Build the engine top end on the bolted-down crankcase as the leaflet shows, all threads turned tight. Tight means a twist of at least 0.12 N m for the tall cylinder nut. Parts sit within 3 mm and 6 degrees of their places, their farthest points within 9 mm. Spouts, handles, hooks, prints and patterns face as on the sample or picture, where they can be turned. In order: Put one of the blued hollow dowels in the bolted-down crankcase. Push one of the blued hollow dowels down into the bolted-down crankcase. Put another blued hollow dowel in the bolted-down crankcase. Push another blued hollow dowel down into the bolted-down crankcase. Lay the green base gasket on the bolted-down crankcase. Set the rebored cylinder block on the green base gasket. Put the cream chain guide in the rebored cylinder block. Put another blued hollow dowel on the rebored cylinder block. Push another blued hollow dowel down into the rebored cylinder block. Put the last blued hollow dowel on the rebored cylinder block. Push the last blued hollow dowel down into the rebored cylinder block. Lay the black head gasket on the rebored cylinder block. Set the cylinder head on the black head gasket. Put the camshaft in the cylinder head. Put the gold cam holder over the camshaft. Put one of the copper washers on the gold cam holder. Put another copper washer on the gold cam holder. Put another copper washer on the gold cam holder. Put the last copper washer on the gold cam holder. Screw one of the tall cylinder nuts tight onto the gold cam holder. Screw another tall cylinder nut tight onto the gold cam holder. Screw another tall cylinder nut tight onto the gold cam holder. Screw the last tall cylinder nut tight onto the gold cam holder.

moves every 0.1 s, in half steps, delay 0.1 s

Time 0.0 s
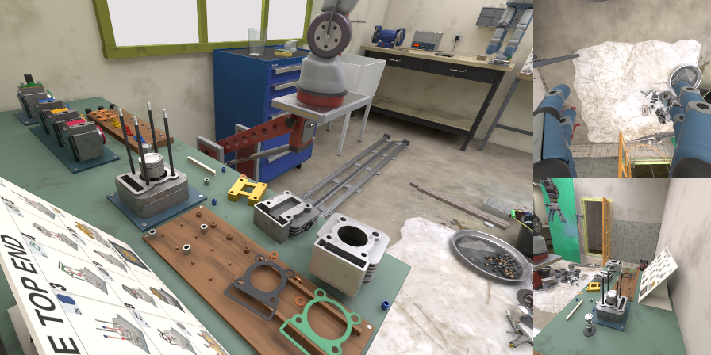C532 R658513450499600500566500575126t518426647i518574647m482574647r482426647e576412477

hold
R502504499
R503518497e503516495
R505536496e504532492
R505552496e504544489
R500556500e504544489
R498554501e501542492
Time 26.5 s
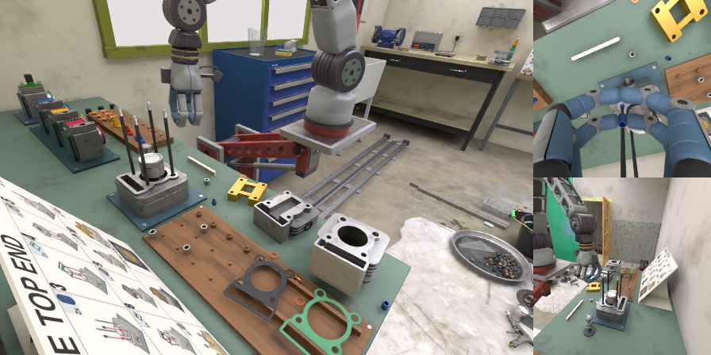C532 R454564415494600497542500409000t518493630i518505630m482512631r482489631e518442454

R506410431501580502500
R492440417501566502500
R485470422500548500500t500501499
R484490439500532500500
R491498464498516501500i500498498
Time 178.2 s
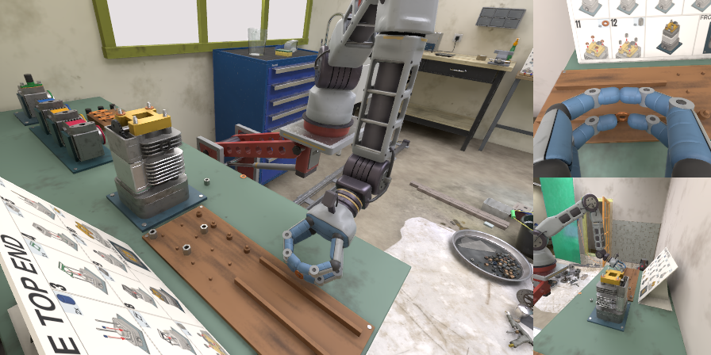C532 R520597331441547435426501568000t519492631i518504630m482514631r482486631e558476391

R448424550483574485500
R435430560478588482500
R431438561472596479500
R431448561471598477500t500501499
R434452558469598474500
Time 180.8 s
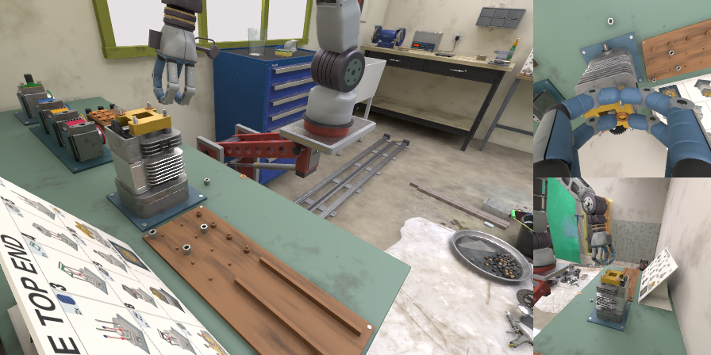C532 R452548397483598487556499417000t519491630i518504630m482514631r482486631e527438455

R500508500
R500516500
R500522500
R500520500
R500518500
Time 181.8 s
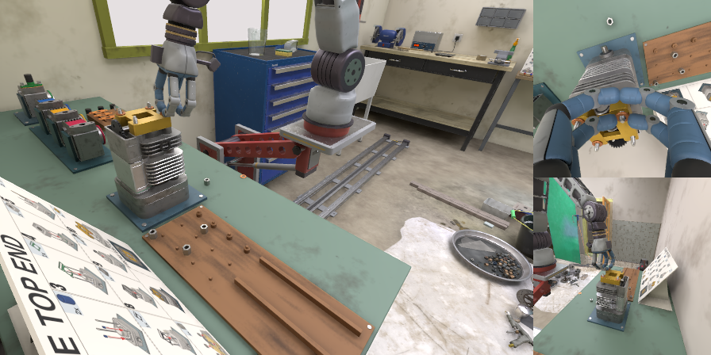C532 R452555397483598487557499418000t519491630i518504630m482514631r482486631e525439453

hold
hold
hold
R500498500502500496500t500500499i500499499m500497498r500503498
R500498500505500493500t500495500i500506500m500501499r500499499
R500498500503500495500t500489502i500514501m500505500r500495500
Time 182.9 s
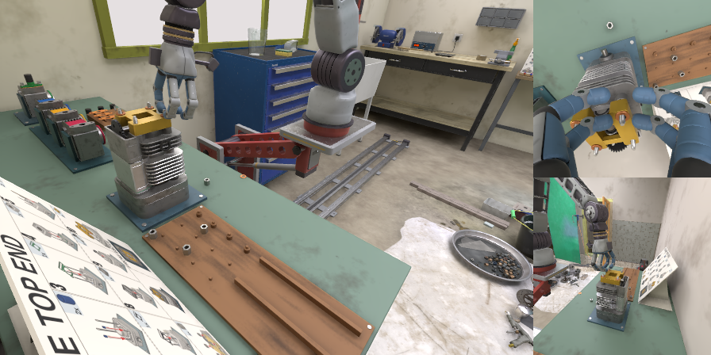C532 R452556397486598489557499418025t519480631i518520631m482520631r482480630e523440452

hold
R500484500
R503468503
R516458513502500499500
R533466528m500501500r500499500
R555496543503498495500
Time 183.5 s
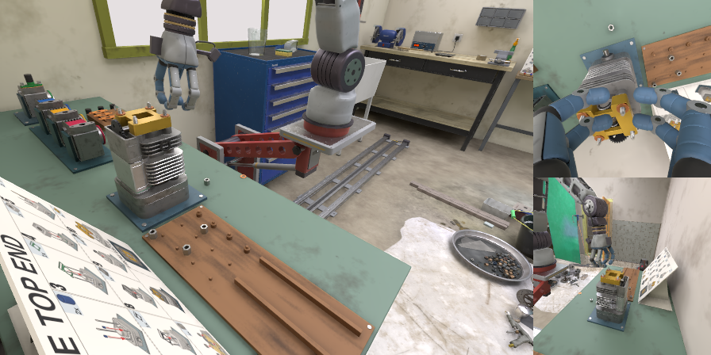C532 R454550399486598489557499418026t519479631i518521630m482520631r482480630e526439454

R568534556505496493500
R570574554508496491500
R564600551510496490500
R558618543511494488500
R554624541510494487500
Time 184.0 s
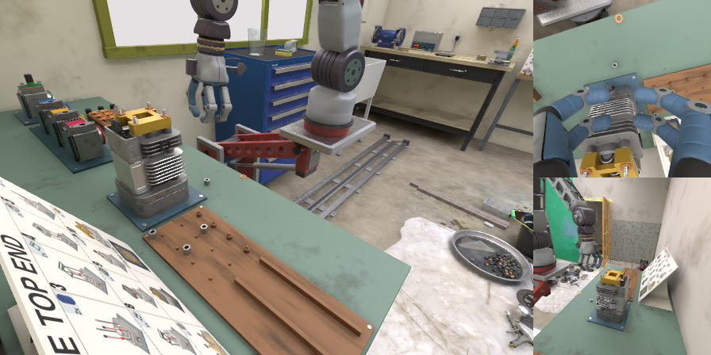C532 R469561410492599493559500419026t519479631i518521630m482521631r482479631e531436457

R550624539508494488500
R549622538508494491500
R549616538508496491500
R546606535507496492500
R534578526503498495500
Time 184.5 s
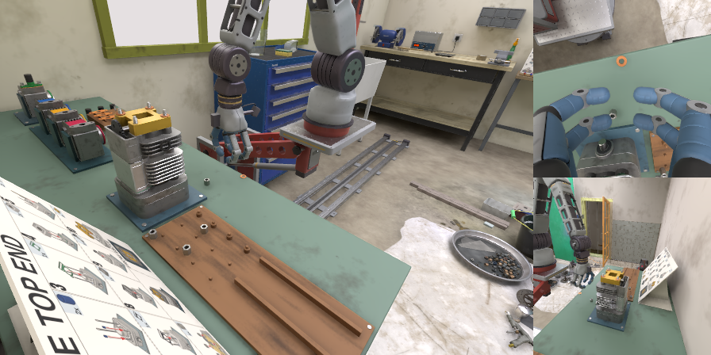C532 R482591420501600501563500422026t519479631i518521630m482521631r482479631e516445446

R521550516
R509522508502500499500
hold
hold
R500500500
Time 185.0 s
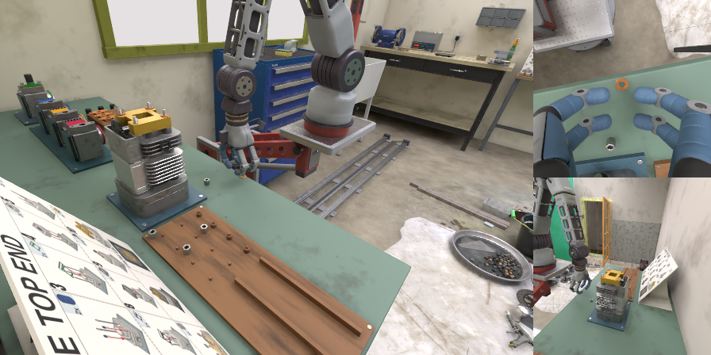C532 R487603424504600503563500423026t519479631i518521630m482521631r482479631e509451441

hold
R500506500
R500514500
R500526500
R500536500
R500536500
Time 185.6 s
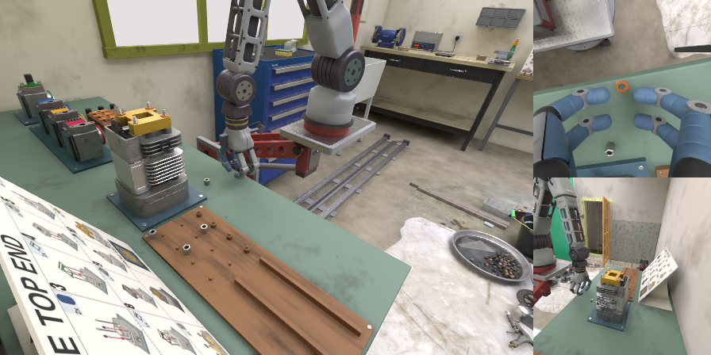C532 R487607425504600503563500423026t519479631i518521630m482521631r482479631e507452439

R500530500
R500518500497500503500t500504500i500497500m500496500r500503500
R500508500495500507500t500505500i500495500m500495500r500505500
R500502500495500507500
Rt500503500i500495500m500496501r500504501
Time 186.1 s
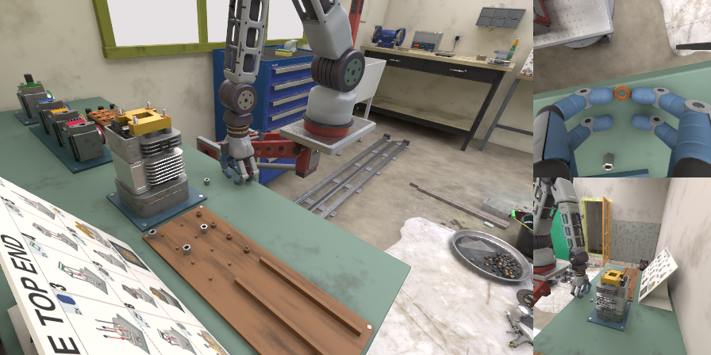C532 R487612424501600501563500423019t519483631i518518630m482518630r482482630e503457436

Rt500502500i500495500m500495500r500505500
Rt500502500i500495500m500495500r500505500
Rt500503500i500498500m500495500r500505500
Rt500498500i500501500m500495500r500505500
Rm500495500r500505500
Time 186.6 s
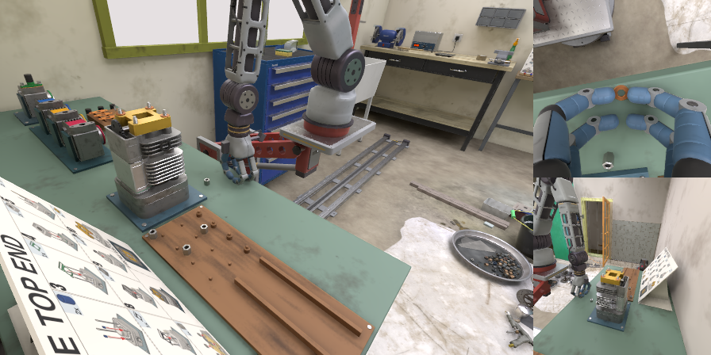C532 R487611424501600500564500423013t519485631i518514631m482512630r482488630e503456437

Rm500495500r500505500
Rm500495500r500505500
Rt500502500i500499500m500499500r500501500
Rt500505499i500495498m500497498r500503498
Rt500507498i500492497m500494496r500506496
Rt500504498i500494497m500495497r500505497
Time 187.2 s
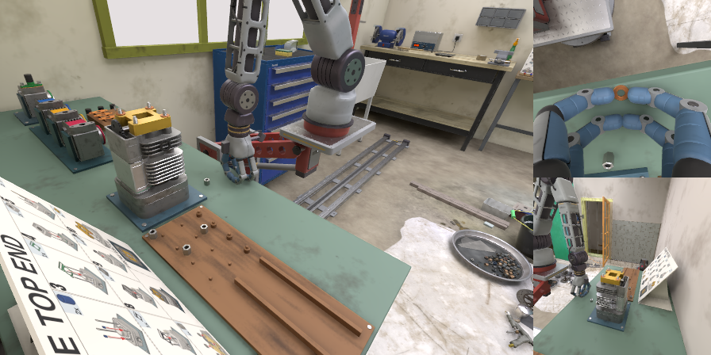C532 R487612424501600500564500423013t519485630i518514630m482507630r482493630e503456437

Ri500494498m500496498r500504498
R500496500t500504498i500493497m500496498r500504498
R500490500i500492497m500495497r500505497
R500482500t500506498i500491496m500494497r500506497
R500474500
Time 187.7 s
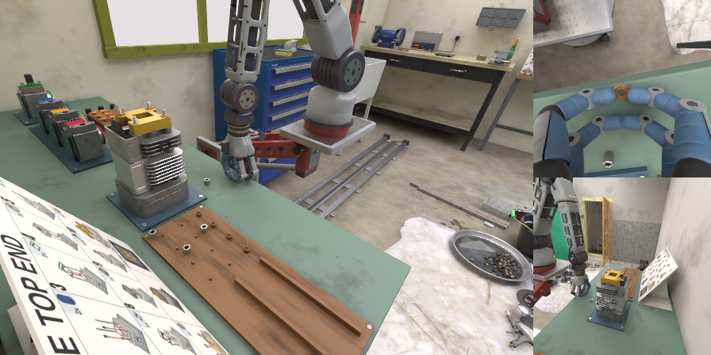C532 R487611424501600501564500423012t519485630i518514631m482506630r482494630e504456437

R500454500497498503500
R499432498497496505500
R495402494495492507500
R490378488495488507500
R484364480495484507500
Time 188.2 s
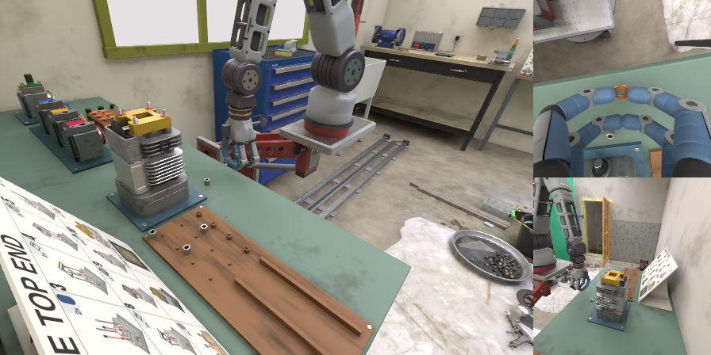C532 R487600424498600499565500424012t519486631i518514631m482506630r482494630e515446445

R475366472497482505500
R463372461500480503500
R453380448501480502500
R439392434503478497500
R428408424505478493500
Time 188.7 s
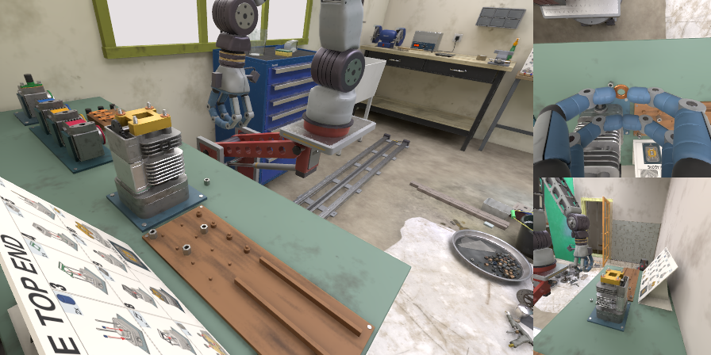C532 R479564416494600495576501436012t519486631i518514631m482506630r482494630e535435460

R417430413508478491500
R409448407510480490500
R399470401510482490500
R396484404507484489500
R395500412505486493500
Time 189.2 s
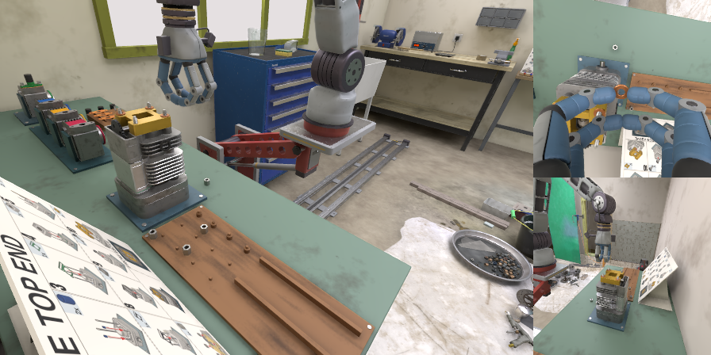C532 R461548397501600501586499449012t519486631i518514631m482506630r482494630e522442448

R401506426502490496500
R423508449
R446504472
R474500490
R489500496
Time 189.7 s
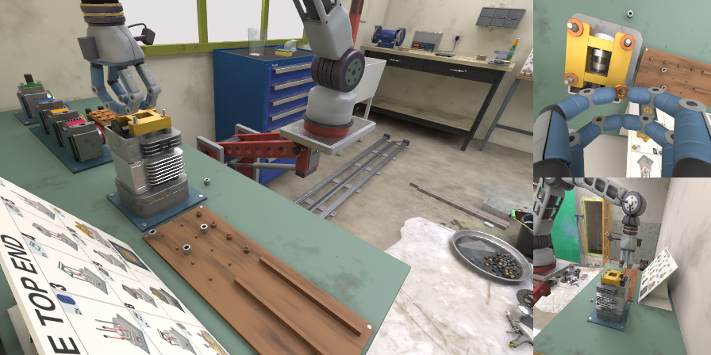C532 R437548379506600504590496457012t519486631i518514631m482506630r482494630e504458433

hold
hold
hold
R501508502492500506500
R501514502483500511500
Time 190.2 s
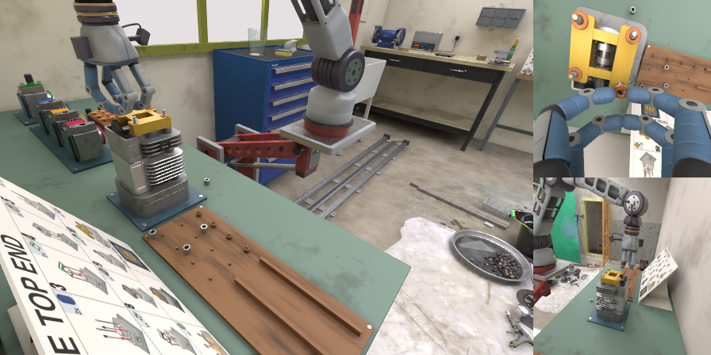C532 R436548378505600504590497457012t519486631i518514631m482506630r482494630e503458433

R501516502480500514500
R500516500485500510500
R500516500491500505500
R498514501
R500514500
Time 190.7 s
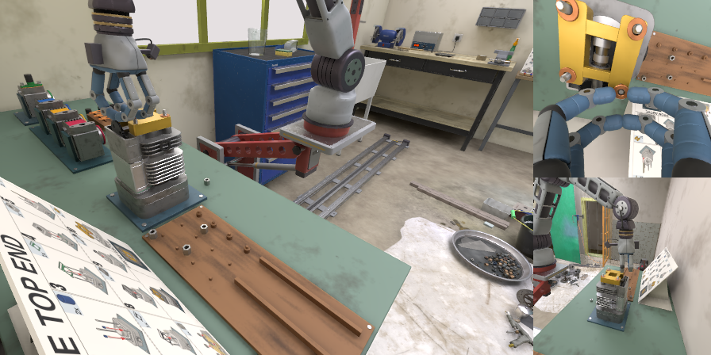C532 R436552378498600491590498457012t519486631i518514631m482506630r482494630e507454437

R500514500
R500512500
R500508500
hold
R500502500
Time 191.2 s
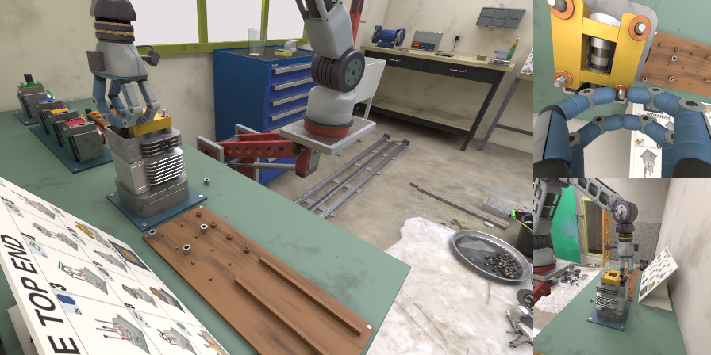C532 R436554378498600491590498457012t519486631i518514631m482506630r482494630e506454437

hold
hold
R500502500497500503500t500503498i500496498m500497498r500503498
R500500500493500503500t500500501i500499500m500499500r500501500
R500500500493500503500t500499500i500501500m500501500r500499500
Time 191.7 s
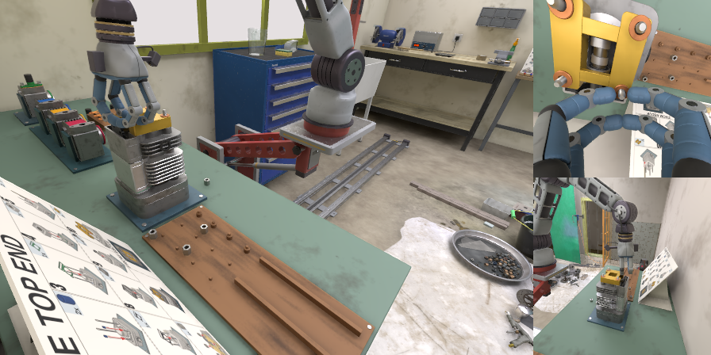C532 R436554378497599490590499457012t519486631i518514631m482506630r482494630e506454437

hold
Rt500498500i500502500m500501500r500499500
R500500500t500497501i500502500m500501500r500499500
Rt500494501i500505500m500505500r500495500
Rt500490500i500508500m500512500r500488500
Rt500490500i500506500m500512500
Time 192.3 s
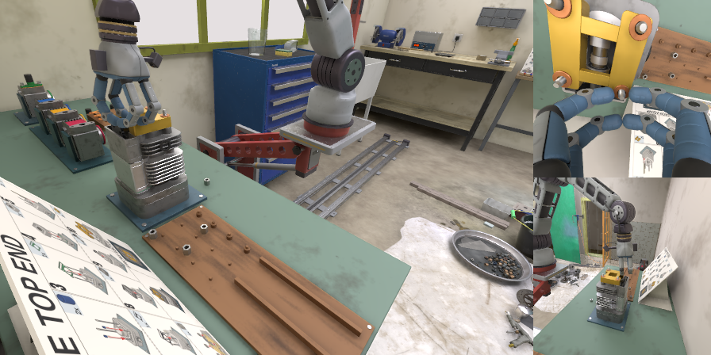C532 R436554378496599488590499457017t519483631i518516631m482508630r482491630e507453438

Ri500503500
Rt499500500i500499500
Rt500505500
hold
hold
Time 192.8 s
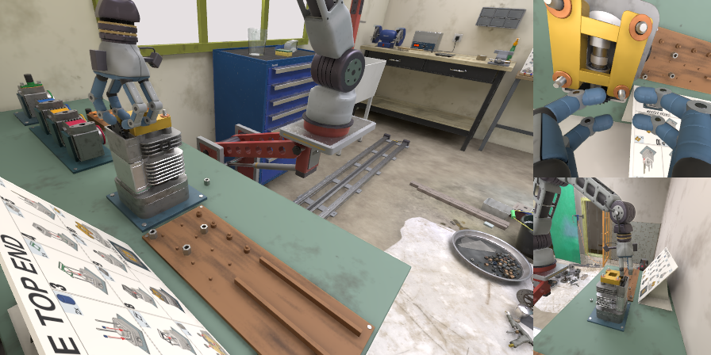C532 R436555378496599488590499457029t518476631i518521631m482520630r482480630e507453438

hold
Rr500499500
R500492500
R500476500
R509462492500498500500
R524458478500492500500
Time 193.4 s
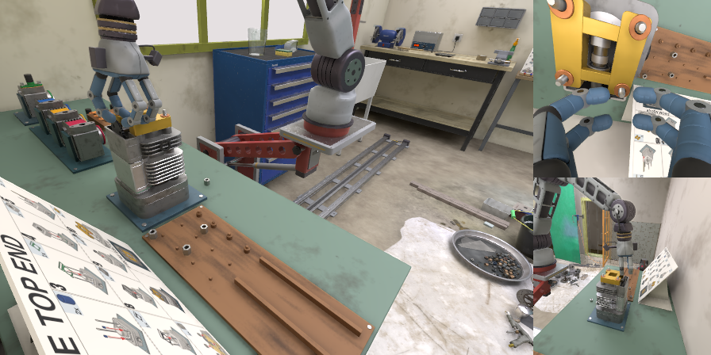C532 R436554378496599488590499457025t519479631i518520631m482520630r482480630e507453439

R543480458503482500500t500501499i500498499m500499500r500501500
R557512441503470500500t500504498i500495497m500495498r500505498
R568552432503458500500t500501499i500498499m500499500r500501500
R565584434500448500500t500500501i500501501
R560608441502440499500
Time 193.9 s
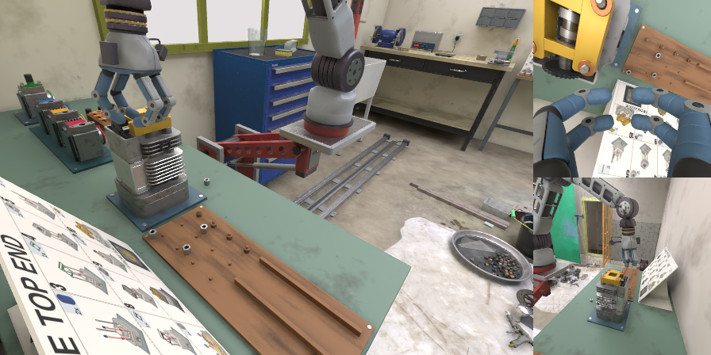C532 R445550369497599488596499471020t519481630i518518629m482518629r482482630e512452434

R554616446500436500500i500502501
R552620447500436500500
R549620450498440501500
R549616450497446500500
R549608453497454500500
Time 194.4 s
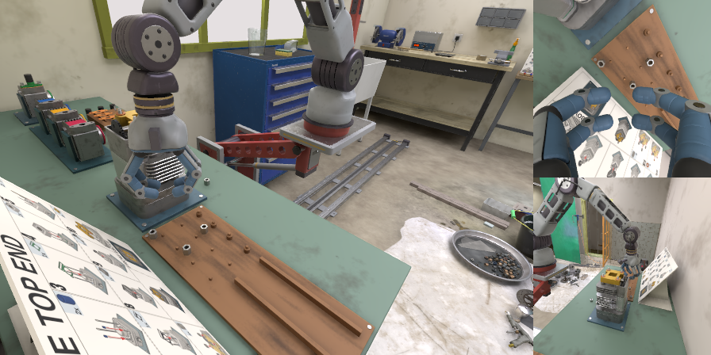C532 R460577355503599490597499523023t519480631i518520631m482519630r482481630e509464419

R541588459499466498500
R530562470500478500500
R516532485498490501500
R508514494498496501500
R502502499
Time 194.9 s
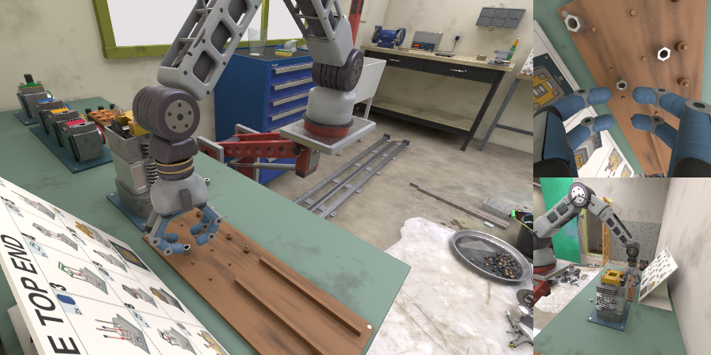C532 R470599345507599490585499552023t519480631i518520631m482519630r482481630e508475409

hold
hold
R500510500
R500522500499502498500
R499534498
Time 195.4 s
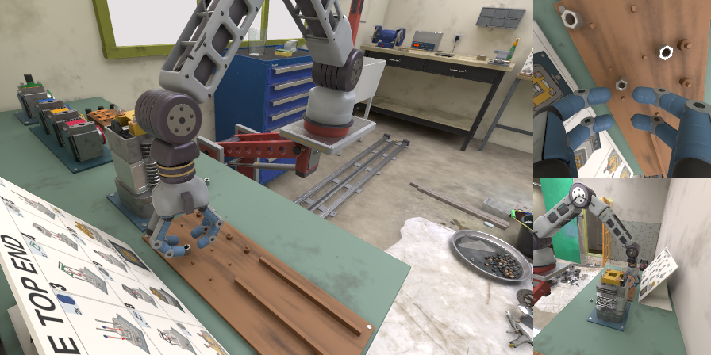C532 R470601344507599490585500552023t519480631i518520631m482519630r482481630e508475408

R499536498500504500500
R500532497
R502524499t500503500i500498500m500499501r500501501
R502514499504500502500t500506500i500495500m500496501r500504501
R502506499507500505500i500495500m500495500r500505500
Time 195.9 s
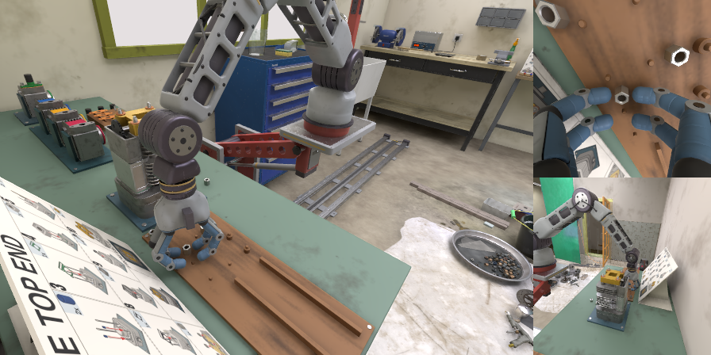C532 R470608344507599490586499551021t519482631i518519631m482519631r482481631e506480406

Rt500504500i500495500m500495500r500505500
Rt500501498i500496498m500496498r500504498
Rt500508494i500486492m500487492r500514492
Rt500514490i500478485m500479485r500521485
hold
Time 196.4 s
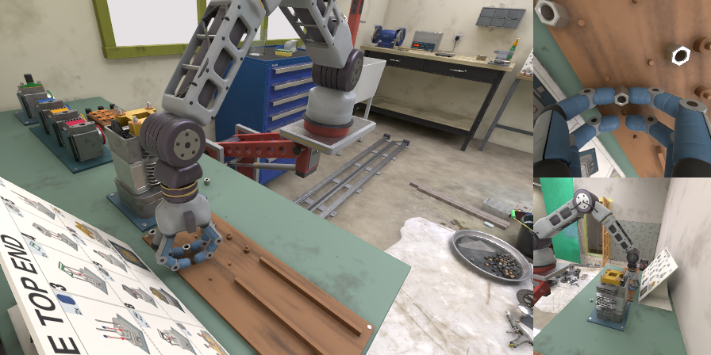C532 R470609344505600493586500551010t519487629i518513629m482508627r482492627e507481405

Rt499513493i500481489m500488494r500512494
Rt499511495i500484492m500492497r500509497
R500492500t499508496i500487494m500495499r500505499
R500480500t500505497i500490495m500498500r500502499
R493458503500504500500t500504498i500493497m500500501r500499501
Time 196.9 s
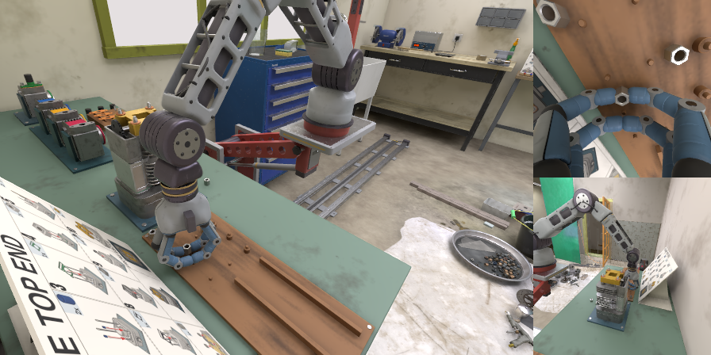C532 R470608344505600493586500551009t518488630i518513630m482506626r482494627e507480405

R481438508502512499500t500502499i500495498m500502502r500498501
R463416517502524499500t500502499i500496498m500503502r500497501
R446400526503536500500t500501499i500497498m500504501r500497501
R432390534503546500500i500498499m500503501r500497501
R425390540503554500500m500503501r500497501
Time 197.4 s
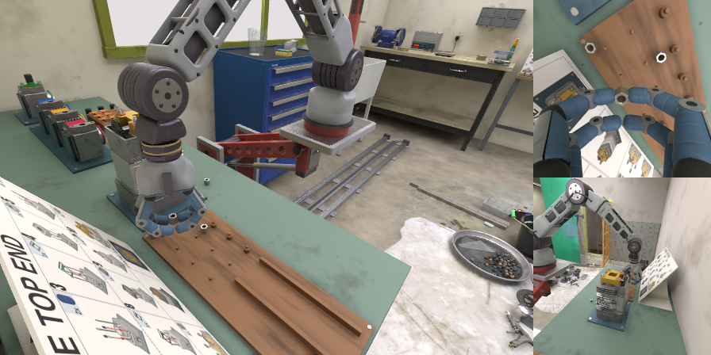C532 R464592347504600493593499537011t518486631i518513631m482509629r482491628e507472412

R423392544501560502500t500501499i500499499
R421394549501564502500t500501500m500502501r500498501
R420398554500564500500
R421404561500564500500t500502499i499496498m500499499r500501499
R423412573500562500500t500503498i499495498m500497499r500503499
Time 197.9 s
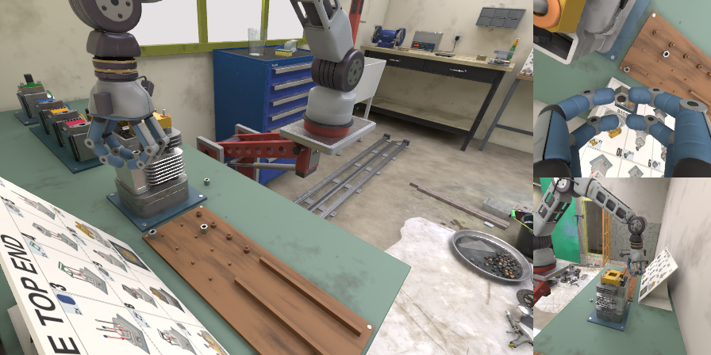C532 R442562360499600493598499481012t518486631i518514630m482512630r482488630e505463424

R424422584500560500500t500504498i499495498
R432440597500552500500i499495498m500497499r500503499
R442462603498544501500i499495498
R457482594498532501500t500502499i499496498m500500499r500500499
R471492570501520502500i499497499m500502501r500498501
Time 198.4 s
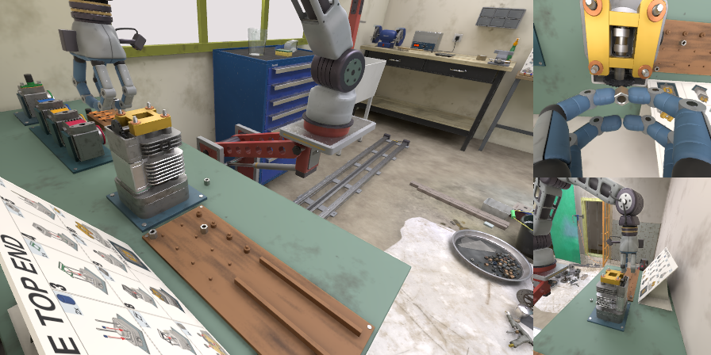C532 R425547383496600493580499440011t518487631i518513630m482508628r482491628e502457437

R485498538501510502500t500501499i499498499
Ri499498499m500503501r500497501
Ri499498499m500502501r500498501
Ri499499500
R500500500i499497499
